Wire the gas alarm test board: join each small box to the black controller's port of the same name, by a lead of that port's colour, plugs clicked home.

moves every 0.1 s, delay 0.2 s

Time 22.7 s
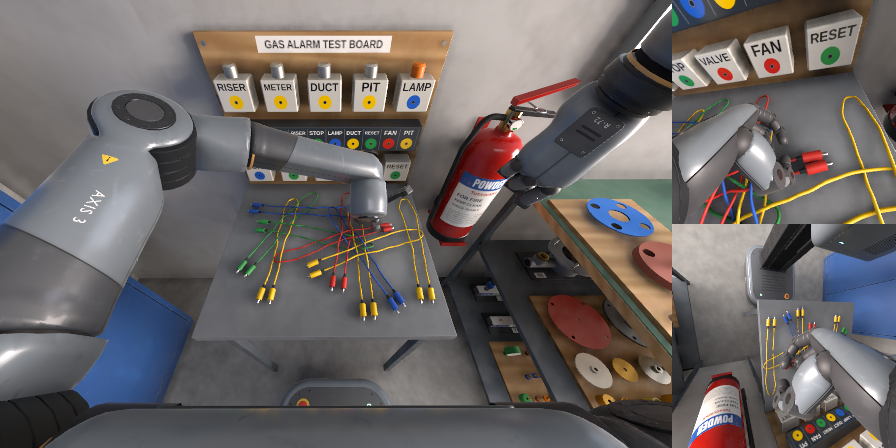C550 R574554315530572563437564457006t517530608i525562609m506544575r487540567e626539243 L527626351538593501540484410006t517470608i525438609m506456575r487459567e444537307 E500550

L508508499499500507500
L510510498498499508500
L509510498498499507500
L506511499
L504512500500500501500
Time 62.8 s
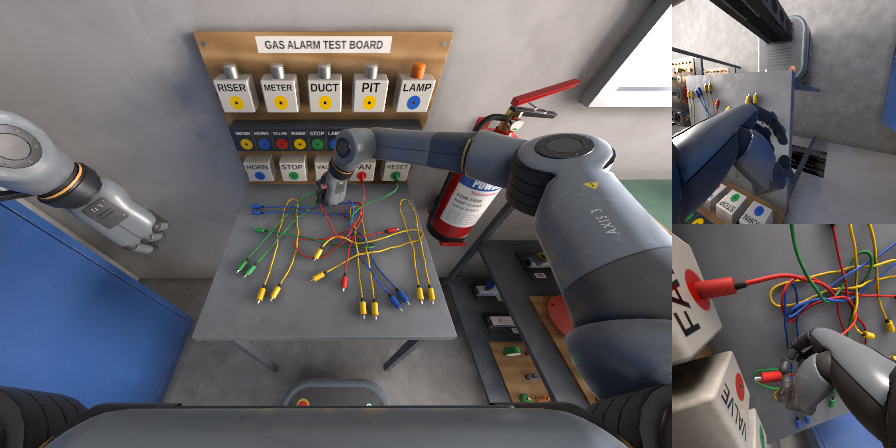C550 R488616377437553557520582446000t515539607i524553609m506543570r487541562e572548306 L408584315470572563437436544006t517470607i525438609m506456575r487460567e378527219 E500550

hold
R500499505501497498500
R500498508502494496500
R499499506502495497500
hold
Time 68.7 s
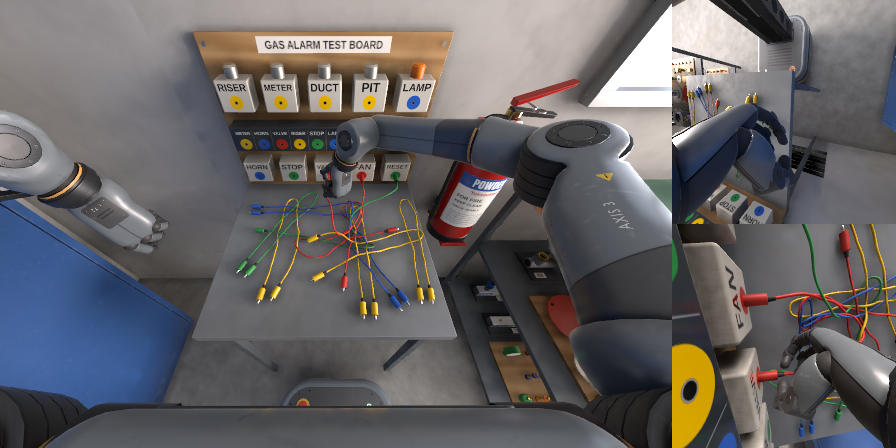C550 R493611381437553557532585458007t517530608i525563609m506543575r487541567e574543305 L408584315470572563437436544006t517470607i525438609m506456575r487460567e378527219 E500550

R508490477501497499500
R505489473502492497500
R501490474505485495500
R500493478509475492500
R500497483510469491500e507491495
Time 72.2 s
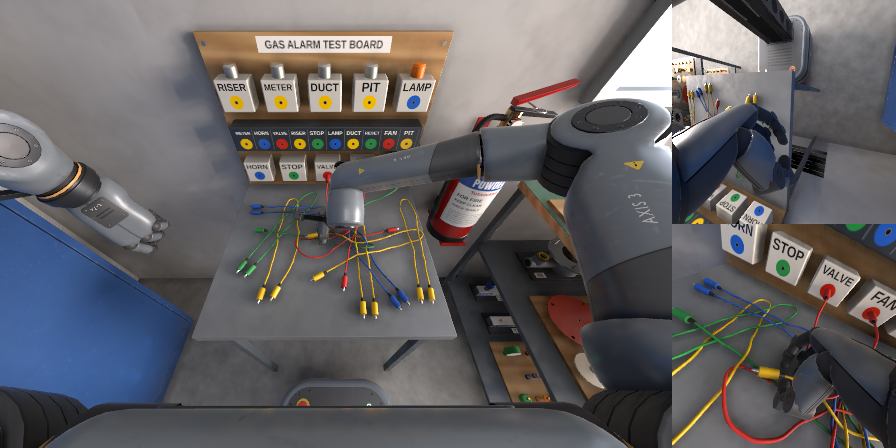C550 R489630344475596491504510599007t517530607i525563609m506544575r487541567e575538305 L408584315470572563437436543006t517470607i525438609m506456575r487460567e378527219 E500550

R499511500
Rr500499500
hold
Rt501501503
hold
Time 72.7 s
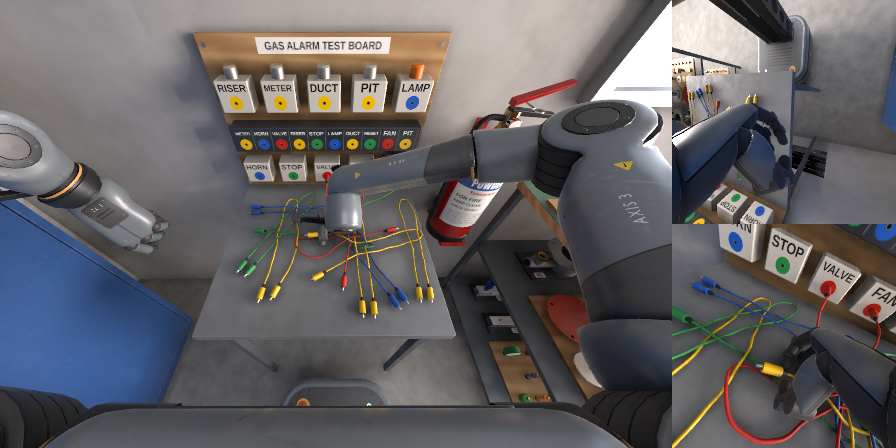C550 R489631345475596492505509599007t517530606i525563608m506544575r487540567e574538306 L408584315470572563437436543006t517470607i525438609m506456575r487460567e377527220 E500550

Rt502501504i500500501
hold
R501510501
R503509504t502500504
R503509505
R502511505500500499500t501501504
hold
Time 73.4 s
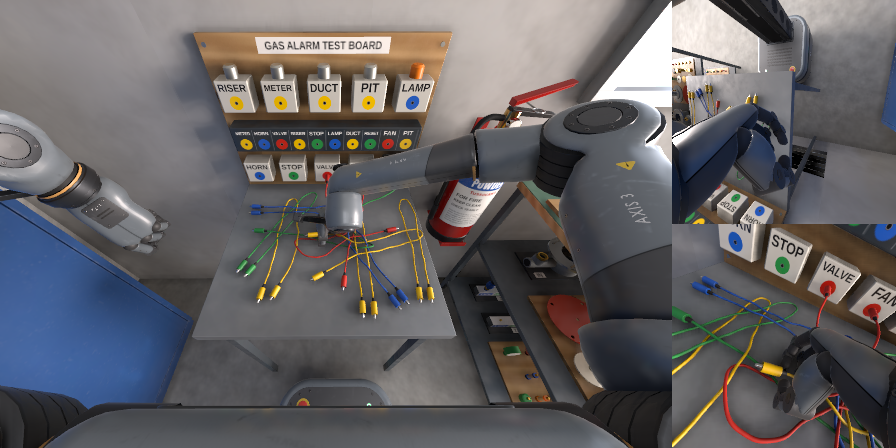C550 R489631345475596492504510599007t518529607i525562609m506544575r487540567e575538305 L408584315470572563437436543006t517470607i525438609m506456575r487460567e378527220 E500550

Rt500503503
hold
Rt500504502
Rt499505502
R501508502r500501500
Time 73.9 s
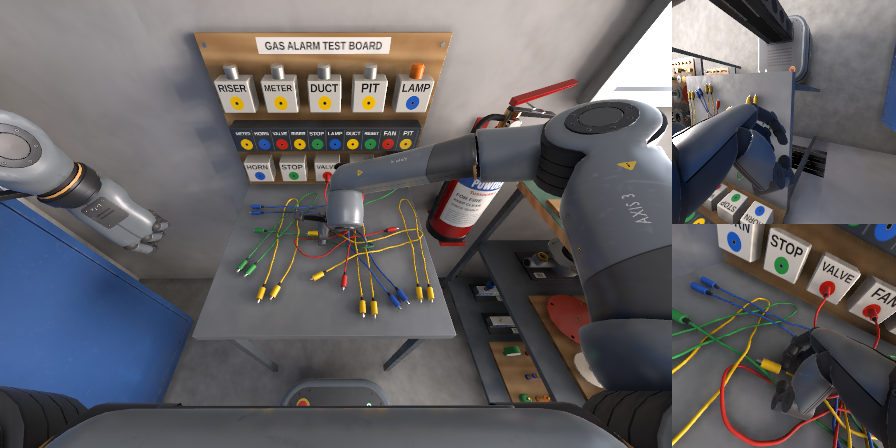C550 R489631346475596491504510599008t518528608i525562609m506544575r487540567e574538306 L408584315470572563437436543006t517470607i525438609m506456575r487460567e377527220 E500550

R501501503t499505501
R503498506t499505501
R506499510t499504499
R507503509
R504509504t500500499
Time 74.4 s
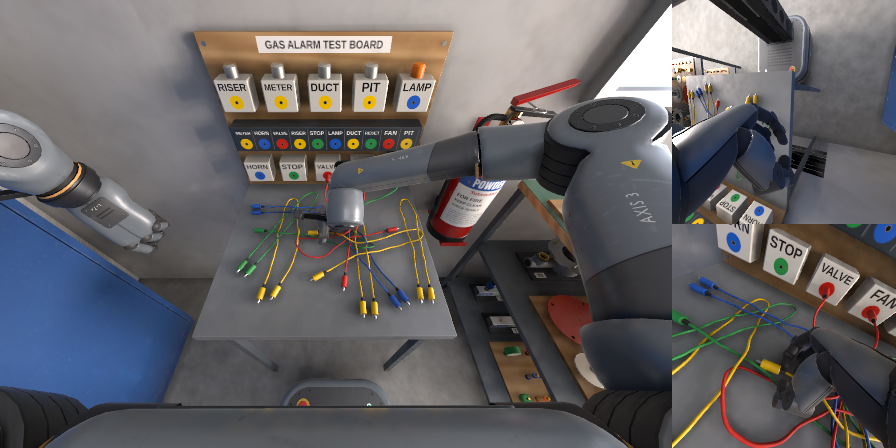C550 R490630346475597491504510599005t518532609i525562609m506544575r487541566e576537304 L408584315470572563437436544006t517470607i525438609m506456575r487460567e378527219 E500550

R501510501t500497499
R500510500i500501500
Rt500497500i500501501
Rt500497501i500502502
R501509499
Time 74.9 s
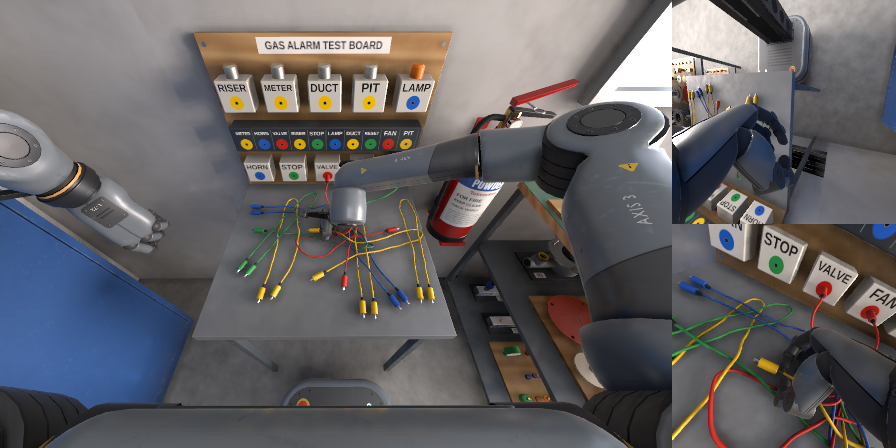C550 R491631349475597493505509600004t517532607i525561607m506544575r487541567e575539305 L408584315470572563437436543006t517470607i525438609m506456575r487460567e378527220 E500550

Ri500503503
Rt500497502i500504504
hold
R501510498i500505504
Rt500503501i500498502
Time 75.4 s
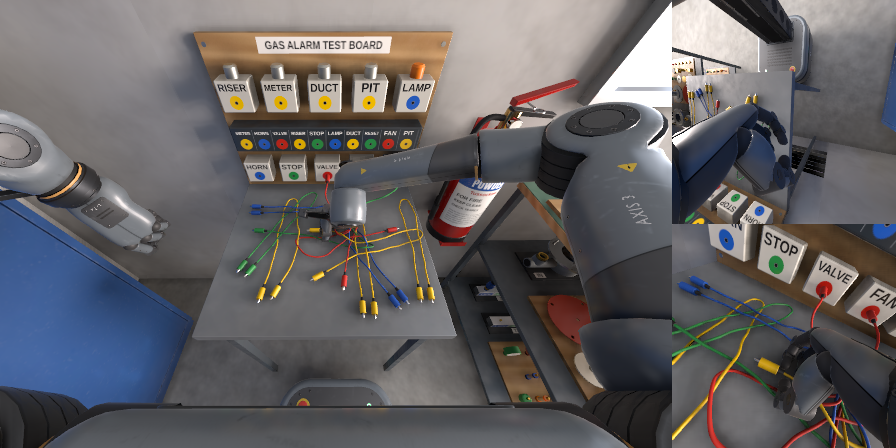C550 R491631349475597493504509600005t517531607i525560607m506544575r487541567e575539305 L408584315470572563437436543006t517470607i525438609m506456575r487460567e378527220 E500550

Rt500504501
Ri500497502
Ri500497502
Rt500503501i500497502
Ri500497502
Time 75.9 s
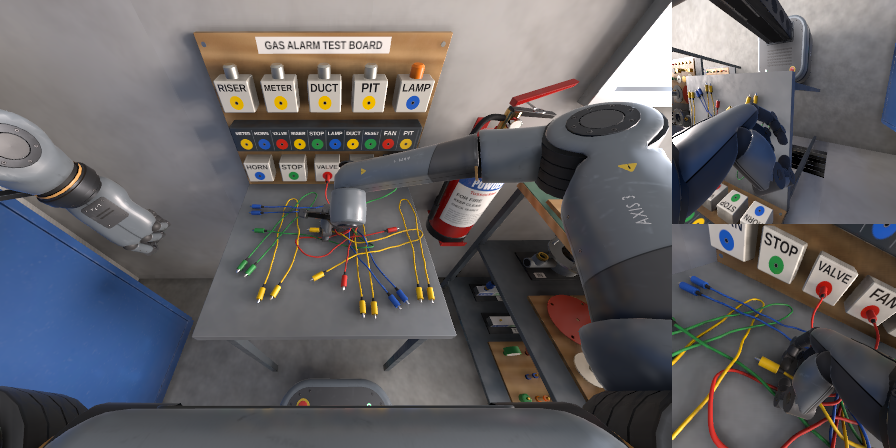C550 R491631349475597493505509600001t517533607i525558607m506544575r487541567e575539305 L408584315470572563437436543006t517470607i525438609m506456575r487460567e378527220 E500550

Rt500503501i500497502
Rt500503501i500499502
Ri500502501
Rt500504501i500503501
hold
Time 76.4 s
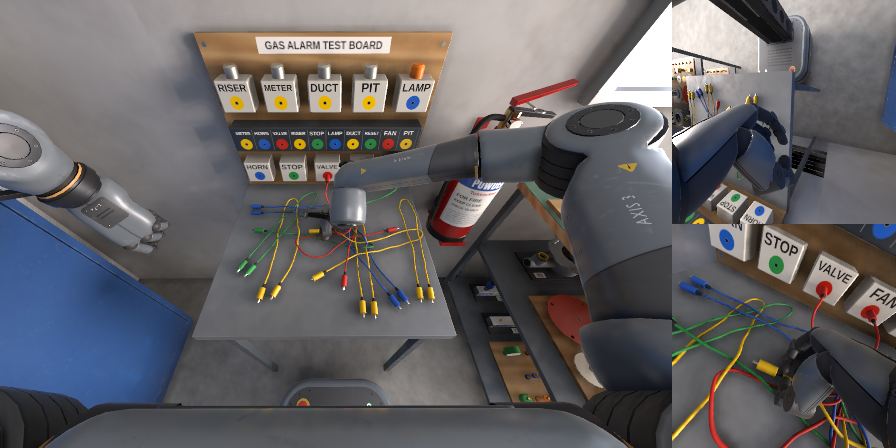C550 R491631349475597493505509600000t517534607i525553608m506544575r487541567e575539305 L408584315470572563437436543006t517470607i525438609m506456575r487460567e378527220 E500550

Rt500501500i500500501
Rt501506498i500494498m500500498r500500498
Rt501511495i499489494m500500497r500500497
R501508500t502513495i499489494
R501503499i499490495m500500497r500500497
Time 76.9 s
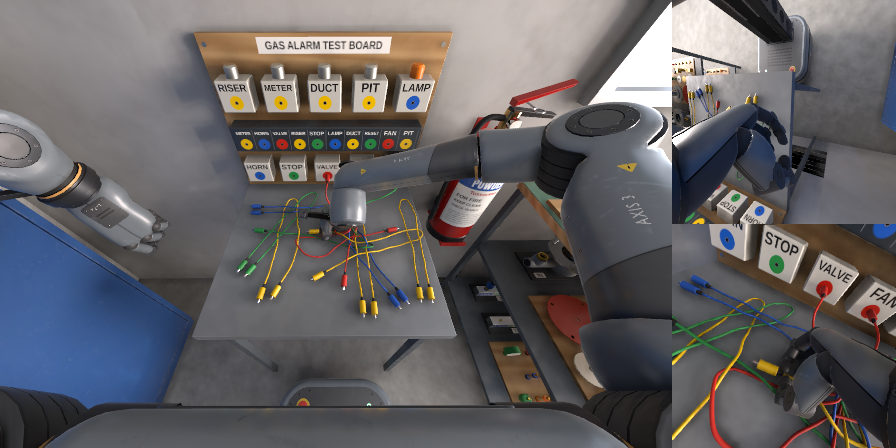C550 R491632348475597492505509599000t518536606i525553606m506544574r487541566e575539305 L408584315470572563437436543006t517470607i525438609m506456575r487460567e378527220 E500550

R500495499t502512495m500500497r500500497
R500485499t502512495i499489494m500500497
R499478499i499490494m500500497r500500497
R498475499t501507497i500494497m500500497
R498481500t501505498i500495498m500500497r500501497
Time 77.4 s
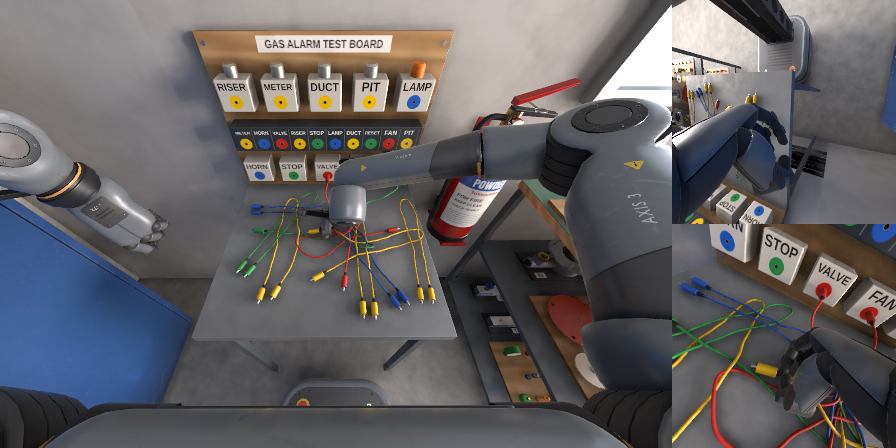C550 R491627347476597492505510599000t518537606i524552607m506544569r487541561e577535303 L408584315470572563437436544006t517470607i525438609m506456575r487460567e378527219 E500550

R499492500m500500497r500501497
Rt501506498m500500497
Rm500501498r500501498
Rm500501498
R501494500499504502500
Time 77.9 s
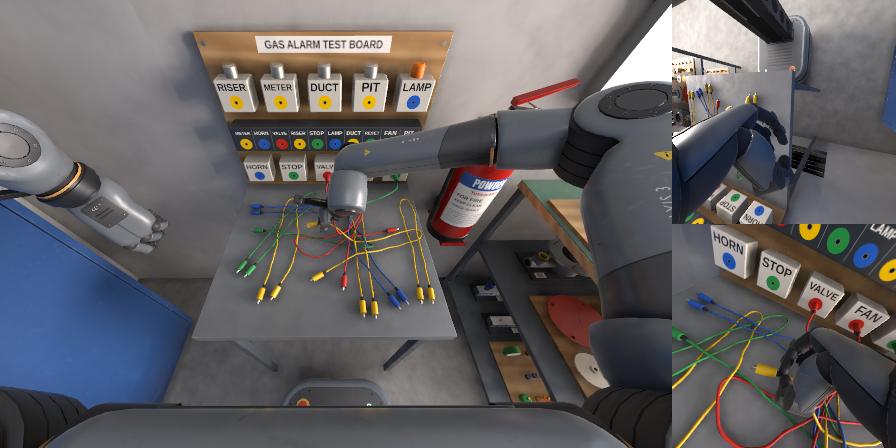C550 R491621347476597492505510599000t517537607i524552608m506544565r487542557e577533303 L408584315470572563437436544006t517470607i525438609m506456575r487460567e378527219 E500550

R503486501497510506500
R506479502495518509500
R509477503493524512500t501507497
R511478504492528515500
R512479505491530516500i500494497e514496492
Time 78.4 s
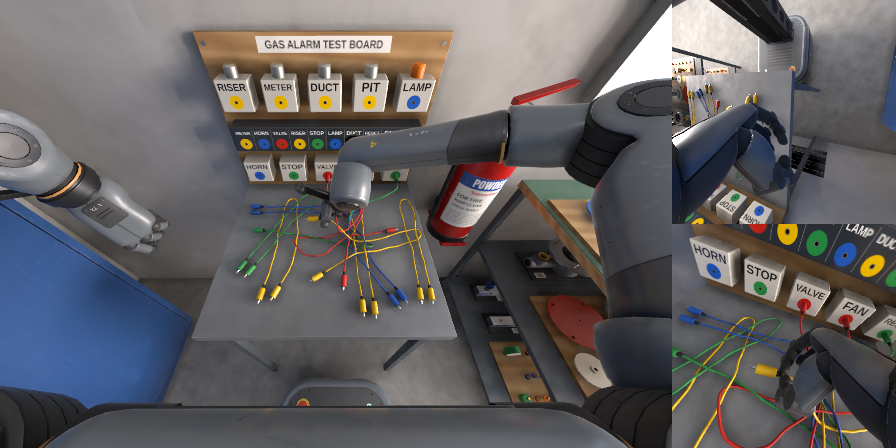C550 R492614348464593493523516596000t517537607i524552608m506545563r486543556e582531300 L408584315470572563437436544006t517470607i525438609m506456575r487460567e378527219 E500550

R512480505491530516500t501508496i499493496
R511481506491531516500t501510495i499491495
R511482506490531515500t502511494i499490494
R511482507490530515500t502513493i499489493
R511484508490530515500t502514492i499488492
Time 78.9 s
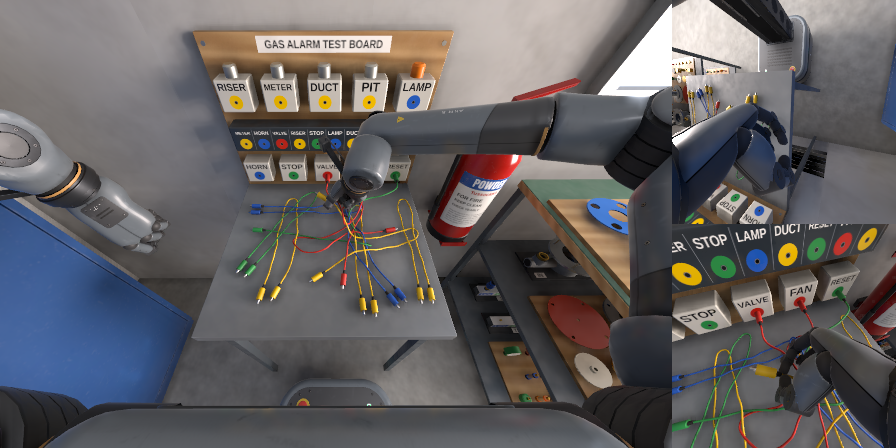C550 R498602351437577508562544565000t517537607i524552608m506545563r486543556e590530296 L408584315470572563437436544006t517470607i525438609m506456575r487460567e378527219 E500550

R511485510489530515500t502515492i499487492
R510484512489530515500e504499497
R510485514489530515500e502498498
R508486516489529514500t503513494i499489493
R507488517490526513500
